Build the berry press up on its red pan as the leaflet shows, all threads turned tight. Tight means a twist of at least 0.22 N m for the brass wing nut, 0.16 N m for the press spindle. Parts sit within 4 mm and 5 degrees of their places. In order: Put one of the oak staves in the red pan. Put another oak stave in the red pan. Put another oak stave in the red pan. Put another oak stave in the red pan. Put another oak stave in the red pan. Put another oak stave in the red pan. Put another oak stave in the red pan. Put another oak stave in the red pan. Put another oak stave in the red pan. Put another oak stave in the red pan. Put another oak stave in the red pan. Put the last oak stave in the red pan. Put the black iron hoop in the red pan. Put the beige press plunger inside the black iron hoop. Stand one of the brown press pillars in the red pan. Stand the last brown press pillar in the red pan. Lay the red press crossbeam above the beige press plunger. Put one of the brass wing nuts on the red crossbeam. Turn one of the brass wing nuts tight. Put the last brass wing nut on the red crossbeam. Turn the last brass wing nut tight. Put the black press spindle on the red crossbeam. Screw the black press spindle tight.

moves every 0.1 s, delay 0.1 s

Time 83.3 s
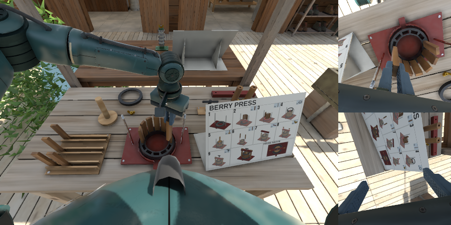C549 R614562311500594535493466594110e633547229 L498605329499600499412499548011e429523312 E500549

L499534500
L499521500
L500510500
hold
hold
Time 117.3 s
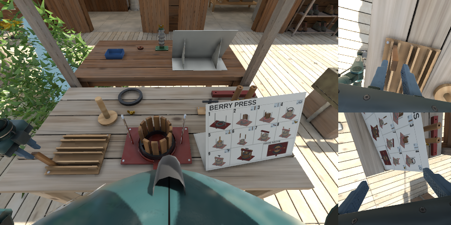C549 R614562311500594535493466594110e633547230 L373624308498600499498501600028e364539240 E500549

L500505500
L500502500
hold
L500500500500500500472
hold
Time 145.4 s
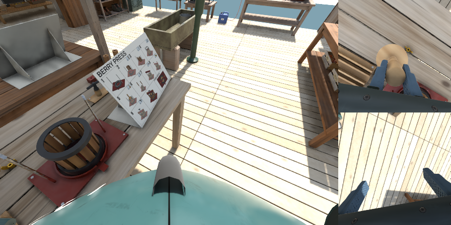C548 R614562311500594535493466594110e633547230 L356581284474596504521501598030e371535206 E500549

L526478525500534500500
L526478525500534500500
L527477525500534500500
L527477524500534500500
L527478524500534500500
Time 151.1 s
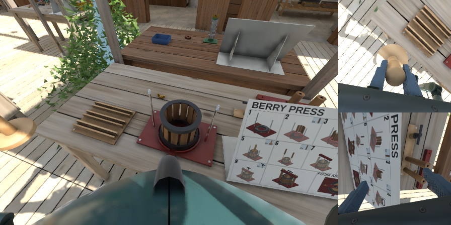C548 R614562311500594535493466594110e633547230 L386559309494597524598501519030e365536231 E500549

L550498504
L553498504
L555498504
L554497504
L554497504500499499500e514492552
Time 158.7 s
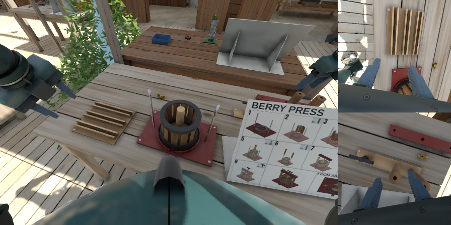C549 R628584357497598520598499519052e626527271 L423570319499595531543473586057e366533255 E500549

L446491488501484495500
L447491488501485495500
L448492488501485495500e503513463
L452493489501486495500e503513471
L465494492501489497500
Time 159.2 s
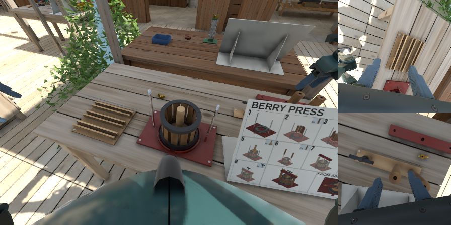C548 R628584357497598520598499519052e626527271 L394565312499595532514468594057e365539230 E500549

L477496495500493499500
L489498498500497500500
L497500500500499500500
hold
hold
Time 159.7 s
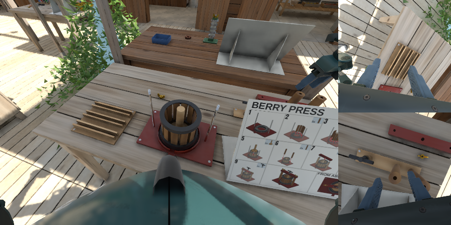C549 R628584357497598520598499519052e626527271 L383563309499594533502467594057e365541224 E500549

L500500500
hold
R500502499
R500507498
R500513498499500500500
R500517498
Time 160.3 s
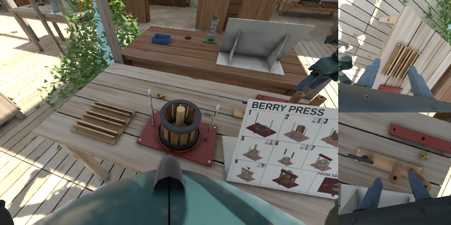C548 R628585357497598520598499519052e626527271 L383563309499594533502467594057e365541224 E500549

R500520499
R500520499
R500518500
R500514500
R500510500
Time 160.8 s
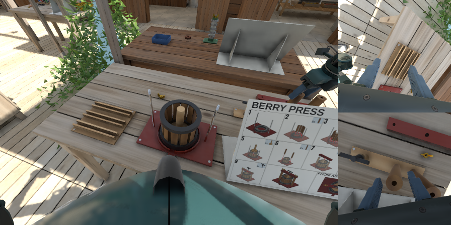C549 R627595356497598520598499519052e626530272 L383563309499594533502467594057e365541224 E500549

hold
hold
hold
R500500500500500500460
R500500500500500500460
R500500500500500500460
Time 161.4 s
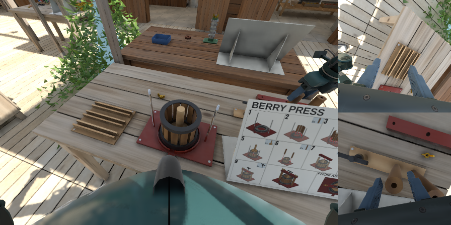C549 R627597356497598520598499519046e626531272 L383563309499594533502467594057e365541224 E500549

R500500500500500500460
hold
hold
R500496500
R500490500
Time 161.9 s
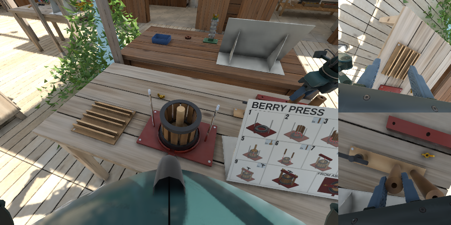C549 R627597356497598520598499519029e626531272 L383563309499594533502467594057e365541224 E500549

R500477500
R500464500
R496455500
R489453500e498485499
R477460499e497483501
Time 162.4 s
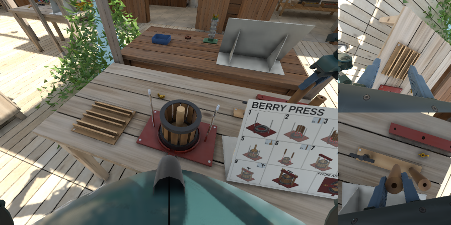C549 R626581356497598520598499519029e626528271 L383563309499594533502467594057e365541224 E500549

R463471498
R453479497
R449481498
R448482497
R448483497
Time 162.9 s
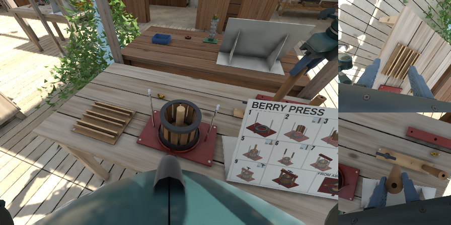C549 R605566355497598520598499519029e624521272 L383563309499594533502467594057e365541224 E500549

R449483497
R449483497e487484514
R448483497e485482515
R449483497e483483516
R448482497e481484517
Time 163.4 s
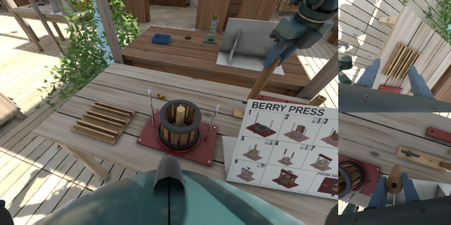C548 R577558354497598520598499519029e618514279 L383563309499594533502467594057e365541224 E500549

R449482497e478484518
R449482497e476483518
R449483497e473483518
R449483497e471483517
R449483497e468483517
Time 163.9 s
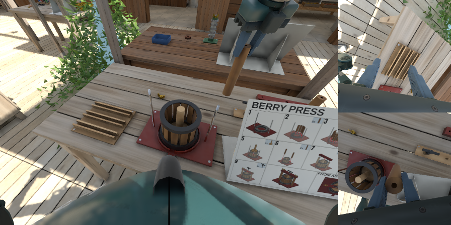C548 R550548353497598520598499519029e606505288 L383563309499594533502467594057e365541224 E500549

R448482497e466483516
R449482497e464485515
R449482497e462486513
R449483497e460487511
R449483497e458487509
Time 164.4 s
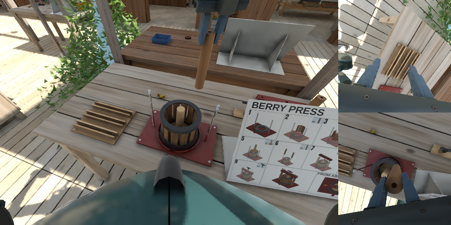C549 R522539351497598521598499519029e587496296 L383563309499594533502467594057e365541224 E500549

R449483497
R449482497
R449483497
R451485498
R455489497
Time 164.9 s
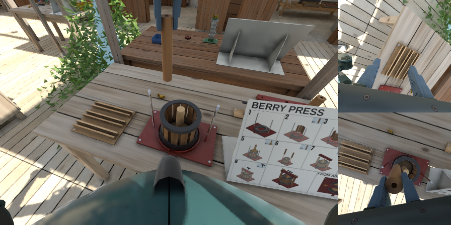C549 R495529349497598520598499519029e562491300 L383563309499594533502467594057e365541224 E500549

R465500498
R478516499
R490525500
R497523500
R500514500
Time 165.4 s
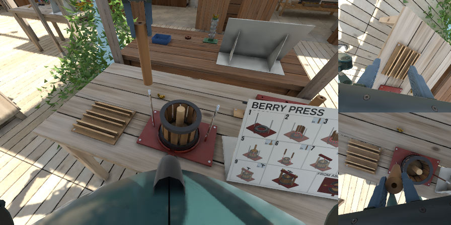C549 R482535349497598521598499519029e548493301 L383563309499594533502467594057e365541224 E500549

R500506500
hold
hold
R500502500
R500505499
R500508500
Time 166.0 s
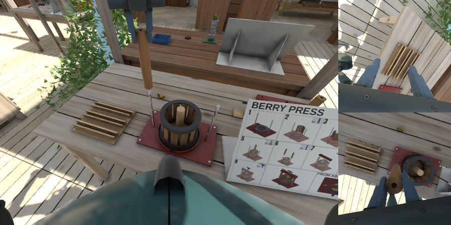C549 R482538349497598521598499519029e549494302 L383563309499594533502467594057e365541224 E500549

R500508500
R500509500
R500510500
R500510500
R500509500
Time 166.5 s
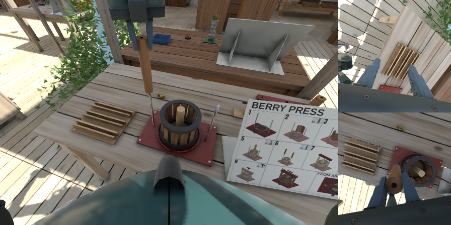C549 R482542349497598521598499519029e550496303 L383563309499594533502467594057e365541224 E500549

R500507502
R499504503
R499502501
R501501498
R502501496
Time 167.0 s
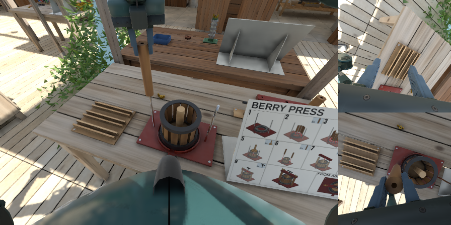C549 R481546349497598520598499519028e550497304 L383563309499594533502467594057e365541224 E500549

R502500496
R500500499
R499501501
R498501503499500500500
R498501503
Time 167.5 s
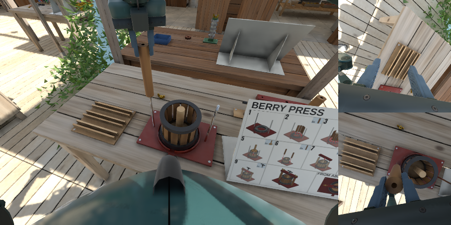C548 R482546348496598521598499519028e551497304 L383563309499594533502467594057e365541224 E500549

R500501501
R501502499
R501501499
hold
hold
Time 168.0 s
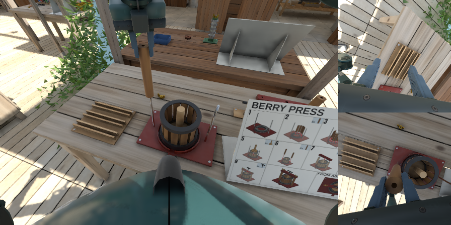C549 R482547349496598521598500519028e551498304 L383563309499594533502467594057e365541224 E500549

R500507499
R500516499
R500531500e502508504
R500543500
R499552500
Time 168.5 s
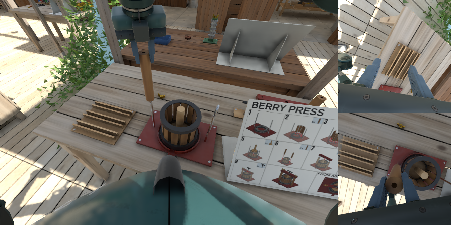C548 R482554349496598521598500519028e551499305 L383563309499594533502467594057e365541224 E500549

R500554500
R500556500
R500554500
R500547500
R499538500
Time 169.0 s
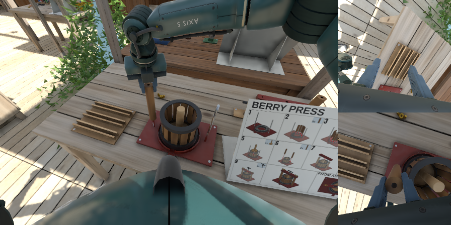C549 R482582349496598520598499520028e551511311 L383563309499594533502467594057e365541224 E500549

R499526500
R500516500
R500507500
hold
hold
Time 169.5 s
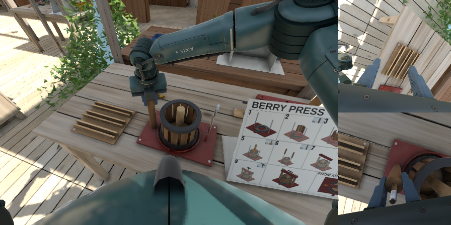C549 R482595349496598521598500520028e550517313 L383563309499594533502467594057e365541224 E500549

R500500500500500500524
hold
hold
hold
hold
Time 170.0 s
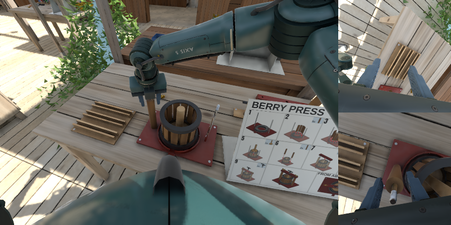C549 R482595349496598521598500520052e550517313 L383563309499594533502467594057e365541224 E500549

hold
R500499500
R500493500
R500484500
R500470500
R502458500
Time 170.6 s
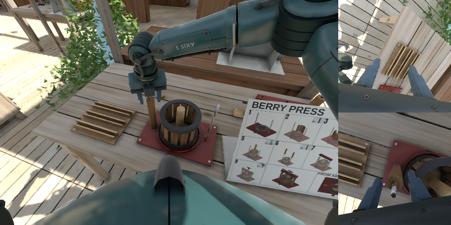C549 R482591349496598521598500520052e550515312 L383563309499594533502467594057e365541224 E500549

R512454501
R523458501
R538471501e535481491
R548485501
R554496501
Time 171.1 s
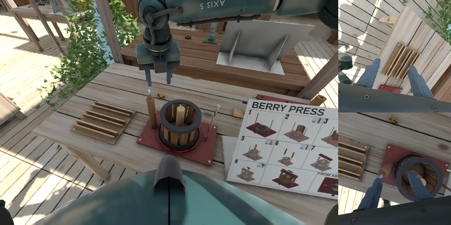C548 R494571349496598521598500520052e561505308 L383563309499594533502467594057e365541224 E500549

R555500501
R555502501
R554501501
R555501501e543503481
R555502501e540504479
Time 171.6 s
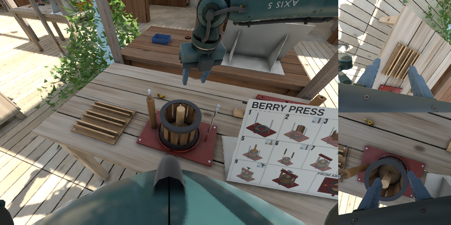C549 R523571349496598521598500520052e586505302 L383563309499594533502467594057e365541224 E500549

R555502501
R555502502
R555501502
R555501501
R555501501e528510474
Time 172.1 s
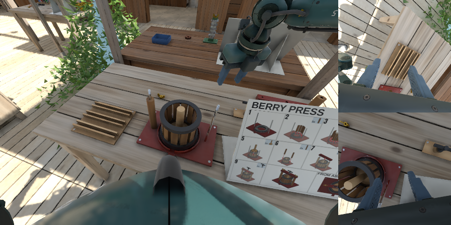C549 R552572350496598521598500520052e607510290 L383563309499594533502467594057e365541224 E500549

R554502501e525510474
R554502501e522511475
R555501502
R555501502
R555502501
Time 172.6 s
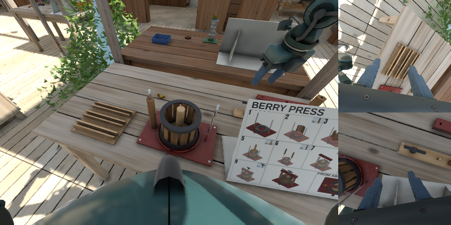C548 R581573351496598520598500520052e620516276 L383563309499594533502467594057e365541224 E500549

R555502501
R554501501
R555501501
R555501501e505504490
R555501502
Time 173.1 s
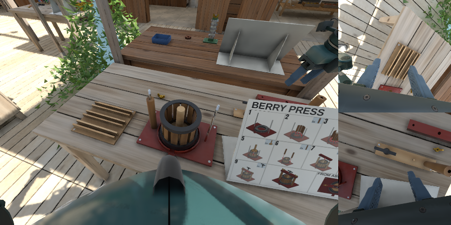C549 R611574351496598520598500520052e627523267 L383563309499594533502467594057e365541224 E500549

R554501502
R554503501
R551504501
R540514501
R527523501
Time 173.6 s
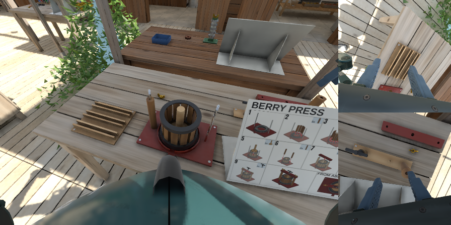C548 R639576351496598519598500519052e627524267 L383563309499594533502467594057e365541224 E500549

R514524501
R505518501
R500510500
hold
R500500500
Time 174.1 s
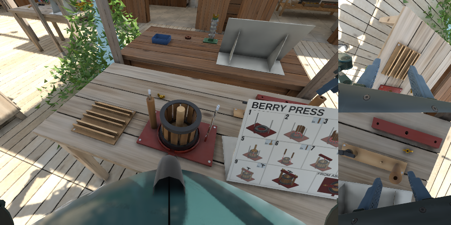C549 R644585351497598519598500520052e627528268 L383563309499594533502467594057e365541224 E500549

hold
R500501501
R500506500
R500513498
R500520498
R500524499e500504500
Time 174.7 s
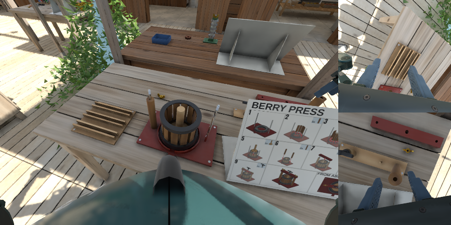C549 R644588351497598519598499519052e627528268 L383563309499594533502467594057e365541224 E500549

R500522500e499502501
R500517500
R500509500
hold
hold
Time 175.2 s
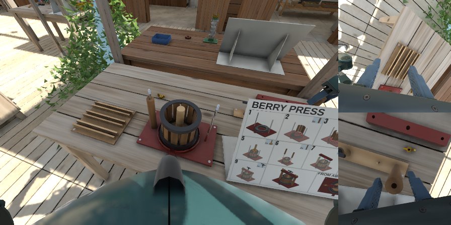C549 R644597351497598519598499520052e627530269 L383563309499594533502467594057e365541224 E500549

R500500500501500500460
R500500500501500500460
R500500500500500500460
hold
hold
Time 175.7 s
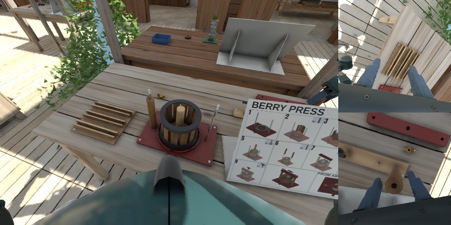C548 R644597351497598520598499520052e627530268 L383563309499594533502467594057e365541224 E500549

R500500500500500500460
R500500500500500500460
R500500500500500500467
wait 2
R500499500
R500493500
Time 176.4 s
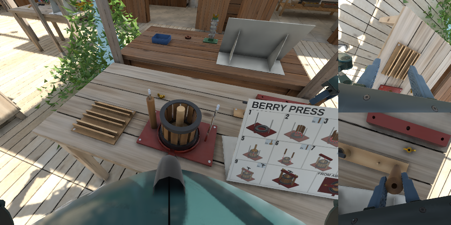C549 R644597351497598520598499520029e627530268 L383563309499594533502467594057e365541224 E500549

R500484500
R500470500
R499458500
R493452499500501500500
R485452497500502500500
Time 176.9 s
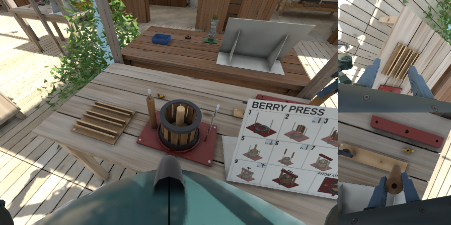C549 R644585351497598520598499519029e627527267 L383563309499594533502467594057e365541224 E500549

R472460494500504500500
R461468492500506500500
R455472490499507500500e501490491
R454473490499507501500
R453473491500506501500
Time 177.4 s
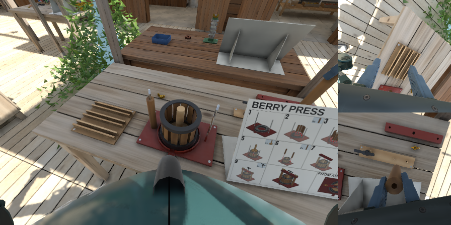C549 R628565348499598520599499511029e628522262 L383563309499594533502467594057e365541224 E500549

R454474491500506501500
R453473490500507500500
R453473490499507500500
R454473491499506501500
R454474491500506501500e490479509
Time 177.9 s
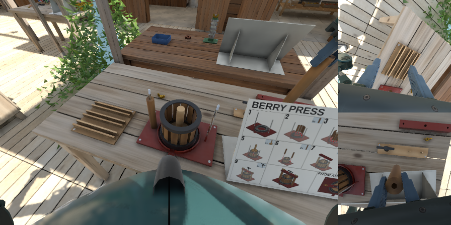C548 R603550343501598521600499498029e627516263 L383563309499594533502467594057e365541224 E500549

R454474491500507500500e487475510
R454473490500507500500
R454473490500507500500
R454473490500507500500
R453475491500506501500
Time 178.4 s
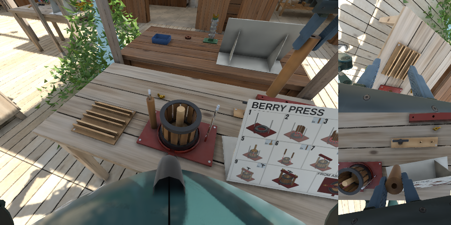C549 R579536338504598521599499486029e620505269 L383563309499594533502467594057e365541224 E500549

R452476491500506501500
R451482490500507500500e473473512
R450488489500507500500e471474511
R451496489500506500500e471479511
R455504491500506501500e474485512
